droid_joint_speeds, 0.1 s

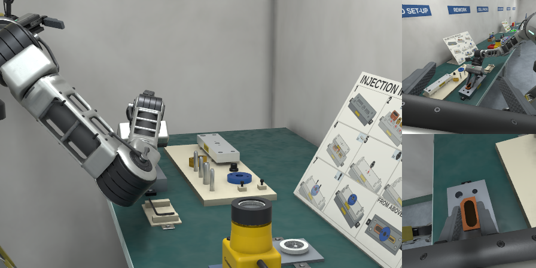R joints 32 37 -52 118 -118 58 -17, 388 -2 47, 19 72 -67, 96 -27 0, 28. L joints -13 39 60 128 -41 90 -58, 253 288 318, 34 -94 -7, -89 -29 -35, 110. Torso joints 376. Base. Camera -229 -1406 471, 48 85 -24, 87 -49 0

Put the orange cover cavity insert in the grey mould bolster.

[-0.01, 0.00, 0.00, 0.00, 0.00, -0.01, -0.01, 0.66, 0.00, 0.00, 0.00, 0.00, 0.00, 0.00, 0.00, 0.00, -0.001, 0.000, 0.000, 0.00]
